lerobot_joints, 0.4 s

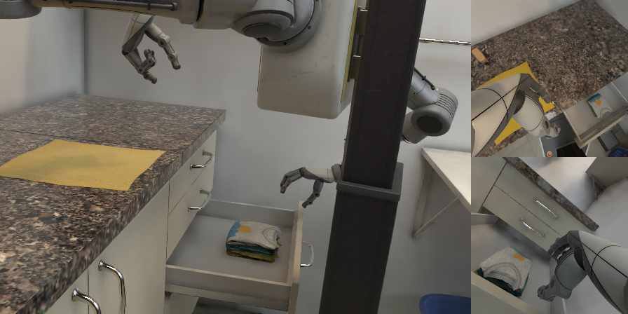R joints -53 22 23 99 131 -44 -109, 132 -471 181, 49 10 -86, 85 17 50, 72, tips 12 8 134, 24 95 135, 7 96 135, -12 96 131. L joints 75 51 -56 126 -89 84 -76, 375 26 611, -51 -38 -77, -82 -4 57, 33, tips 13 -17 134, 16 -84 135, 7 -47 80, -11 -44 71. Torso joints 728. Base. Camera -152 1000 742, 31 -91 -28, -93 -35 8
{"right_j1.pos": -53.4, "right_j2.pos": 22.1, "right_j3.pos": 22.7, "right_j4.pos": 98.6, "right_j5.pos": 130.9, "right_j6.pos": -44.4, "right_j7.pos": -109.4, "right_grip.pos": 69, "right_thumb_x.pos": 11.5, "right_thumb_y.pos": 7.5, "right_thumb_z.pos": 133.8, "right_index_x.pos": 24.4, "right_index_y.pos": 95.4, "right_index_z.pos": 135.2, "right_middle_x.pos": 6.8, "right_middle_y.pos": 95.7, "right_middle_z.pos": 135.2, "right_ring_x.pos": -11.6, "right_ring_y.pos": 96.0, "right_ring_z.pos": 131.1, "left_j1.pos": 75.4, "left_j2.pos": 51.4, "left_j3.pos": -56.0, "left_j4.pos": 126.0, "left_j5.pos": -89.5, "left_j6.pos": 84.5, "left_j7.pos": -75.7, "left_grip.pos": 32, "left_thumb_x.pos": 13.0, "left_thumb_y.pos": -16.9, "left_thumb_z.pos": 134.4, "left_index_x.pos": 15.8, "left_index_y.pos": -84.4, "left_index_z.pos": 135.4, "left_middle_x.pos": 6.9, "left_middle_y.pos": -47.3, "left_middle_z.pos": 80.2, "left_ring_x.pos": -10.8, "left_ring_y.pos": -43.6, "left_ring_z.pos": 71.4, "t1.pos": 727.6, "forward.pos": 0.0, "left.pos": 0.0, "turn_left.pos": 0.0}

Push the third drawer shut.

{"right_j1.pos": -54.0, "right_j2.pos": 22.5, "right_j3.pos": 24.5, "right_j4.pos": 96.1, "right_j5.pos": 131.1, "right_j6.pos": -47.0, "right_j7.pos": -109.8, "right_grip.pos": 57, "right_thumb_x.pos": 13.0, "right_thumb_y.pos": 14.2, "right_thumb_z.pos": 134.0, "right_index_x.pos": 24.4, "right_index_y.pos": 87.2, "right_index_z.pos": 135.2, "right_middle_x.pos": 6.8, "right_middle_y.pos": 87.9, "right_middle_z.pos": 135.3, "right_ring_x.pos": -11.6, "right_ring_y.pos": 88.2, "right_ring_z.pos": 131.1, "left_j1.pos": 75.4, "left_j2.pos": 51.4, "left_j3.pos": -56.0, "left_j4.pos": 126.0, "left_j5.pos": -89.5, "left_j6.pos": 84.5, "left_j7.pos": -75.7, "left_grip.pos": 32, "left_thumb_x.pos": 13.0, "left_thumb_y.pos": -16.3, "left_thumb_z.pos": 134.6, "left_index_x.pos": 15.7, "left_index_y.pos": -84.3, "left_index_z.pos": 135.4, "left_middle_x.pos": 6.8, "left_middle_y.pos": -47.7, "left_middle_z.pos": 79.6, "left_ring_x.pos": -10.8, "left_ring_y.pos": -43.6, "left_ring_z.pos": 71.5, "t1.pos": 727.7, "forward.pos": 0.0, "left.pos": 0.0, "turn_left.pos": 0.0}
